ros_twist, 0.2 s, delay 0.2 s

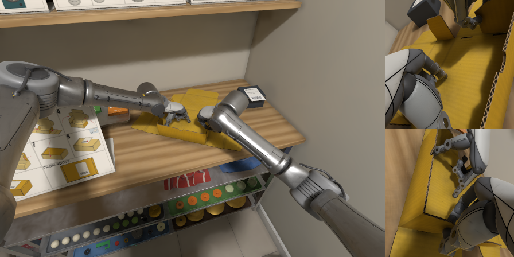R 696 -13 45, 22 -13 -97, 54 84 1, 0, tips 18 41 122, 19 58 123, 7 48 68, -11 47 60. L 738 130 13, 1 0 -100, -60 80 -1, 76, tips 8 13 132, 16 -111 135, 6 -47 80, -10 -43 72. Base. Head 5 44. Camera 132 7 587, 71 6 -70, 9 -100 0

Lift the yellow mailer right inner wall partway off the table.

right_twist: {linear: {x: -0.002, y: -0.066, z: 0.152}, angular: {x: 0.21, y: 0.10, z: 0.01}}
right_gripper: {position: 0.002}
right_thumb: {thumb_x: -0.006, thumb_y: -0.025, thumb_z: 0.000}
right_index: {index_x: -0.005, index_y: 0.029, index_z: 0.000}
right_middle: {middle_x: 0.000, middle_y: 0.000, middle_z: 0.010}
right_ring: {ring_x: 0.000, ring_y: -0.010, ring_z: 0.025}
left_twist: {linear: {x: 0.000, y: 0.002, z: 0.000}, angular: {x: 0.00, y: 0.00, z: 0.00}}
left_gripper: {position: 0.061}
left_thumb: {thumb_x: 0.000, thumb_y: 0.000, thumb_z: 0.000}
left_index: {index_x: 0.000, index_y: 0.000, index_z: 0.000}
left_middle: {middle_x: 0.000, middle_y: 0.000, middle_z: 0.000}
left_ring: {ring_x: 0.000, ring_y: 0.000, ring_z: 0.000}
cmd_vel: {linear: {x: 0.000, y: 0.000}, angular: {z: 0.00}}
head: {pan: 0.00, tilt: 0.00}
